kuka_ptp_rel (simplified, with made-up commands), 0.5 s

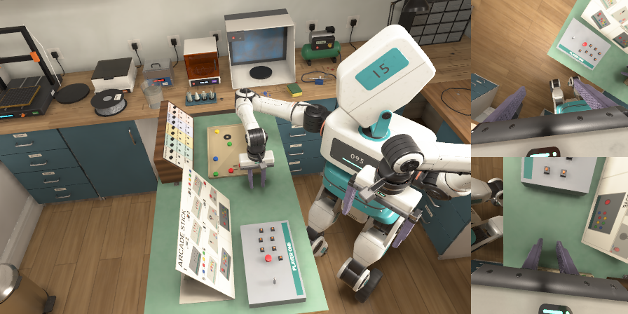R joints 88 76 -77 132 -83 99 5, 328 -299 923, 1 1 -100, 78 -63 0, 35. L joints 157 23 -128 76 -33 104 -141, 404 176 1224, 0 0 -100, 0 -100 0, 128. Torso joints 305. Base. Camera 924 288 1951, -45 -53 -72, -71 70 -7

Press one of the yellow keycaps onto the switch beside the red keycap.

R: PTP_REL {A1 2.56, A2 27.49, A3 -1.53, A4 6.23, A5 1.67, A6 -0.45, A7 -21.10}
